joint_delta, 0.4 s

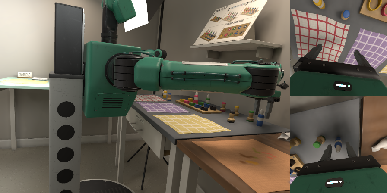R joints 92 39 -85 69 90 -97 35, 723 -319 857, -1 0 -100, -9 -100 0, 47. L joints 106 61 -91 120 104 -98 60, 477 281 914, 0 0 -100, 0 -100 0, 110. Torso joints 451. Base. Camera -150 -858 1040, 42 89 -17, 91 -42 8

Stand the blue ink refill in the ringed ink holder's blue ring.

R486501501501494514502491
